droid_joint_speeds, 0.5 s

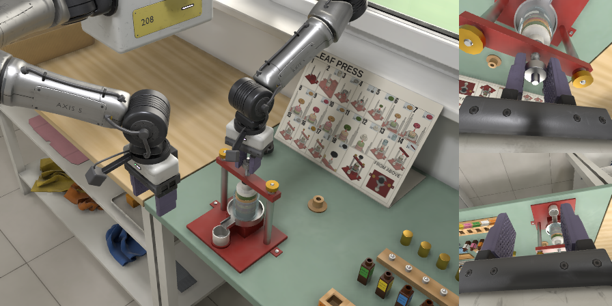R joints 111 61 -124 112 94 -72 -43, 471 -341 326, 0 0 -100, -100 0 0, 60. L joints 92 5 -117 99 88 -63 18, 428 -51 218, 0 0 -100, -97 -24 0, 26. Torso joints 454. Base. Camera 1067 -728 994, -56 54 -63, 68 73 2

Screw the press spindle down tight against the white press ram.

[0.00, 0.00, 0.00, 0.00, 0.00, 0.00, 0.00, 0.36, 0.00, 0.00, -0.01, 0.00, 0.00, 0.01, -0.71, 1.00, 0.002, 0.000, 0.000, 0.000]
